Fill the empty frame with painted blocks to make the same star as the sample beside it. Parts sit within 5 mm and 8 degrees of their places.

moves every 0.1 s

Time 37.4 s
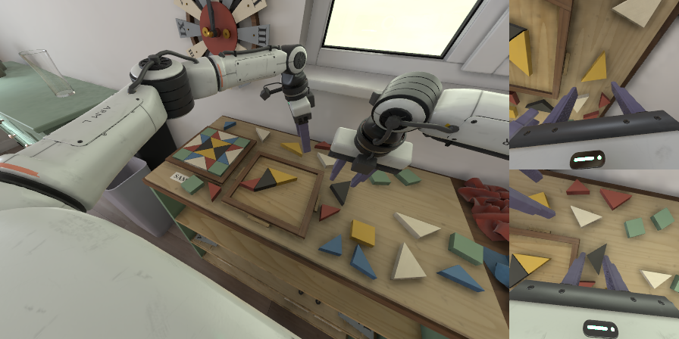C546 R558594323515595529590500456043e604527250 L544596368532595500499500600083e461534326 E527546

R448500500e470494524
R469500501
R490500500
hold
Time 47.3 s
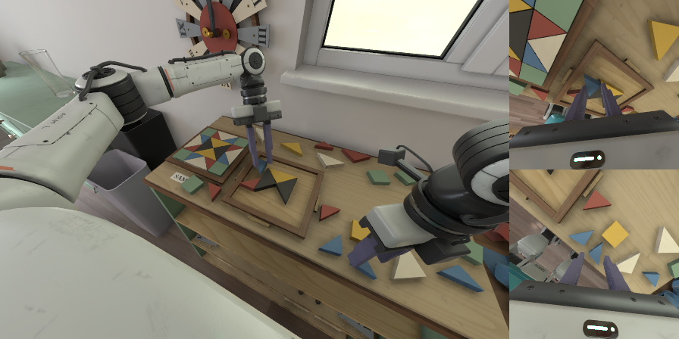C546 R556596273500600500599500513048e618531232 L507596341513590459595500530033e435538328 E527546

R500501500
R500505501 L501502500
R500509501 L501504499500499500500
R500510501 L501506499
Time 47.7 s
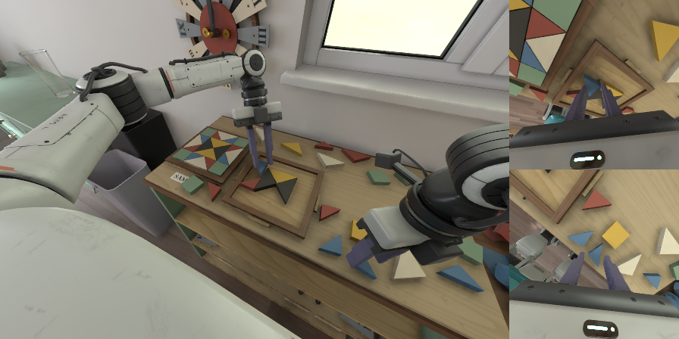C547 R556599274500600500599500513048e618532232 L507597340513590460595500531033e435538328 E527546

R500510500 L501505499
R500510500 L501504499
R500509500 L501504499
R500506500 L501505499
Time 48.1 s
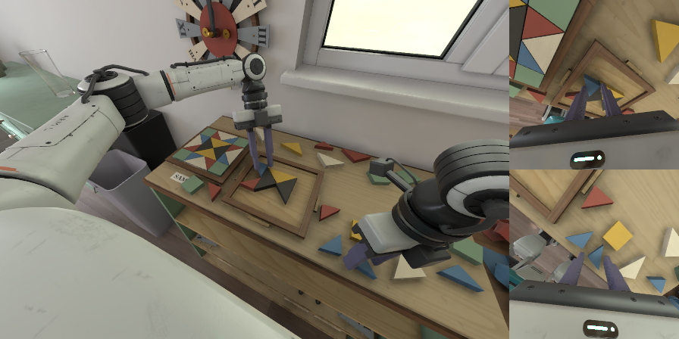C546 R556603274500600500599500513048e618534233 L507599340513590460595500531033e435539328 E527546

R500504501500500500480 L500506500500500500510
L500504500500500500508
R500501500
hold
